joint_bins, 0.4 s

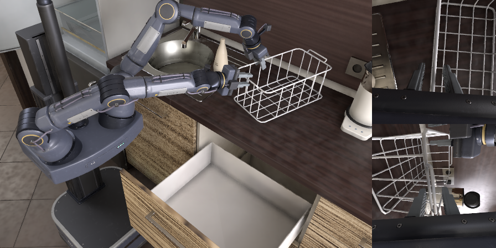R joints -50 78 18 39 -1 8 60, 483 497 558, 35 90 -26, 7 25 97, 28. L joints 51 23 19 64 -43 63 45, 432 671 528, 13 43 -89, 96 -29 0, 33. Torso joints 447. Camera 1069 -481 1318, -51 54 -67, 73 68 0

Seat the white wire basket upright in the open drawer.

128 128 128 128 128 128 128 1 127 129 128 127 128 129 128 0 128
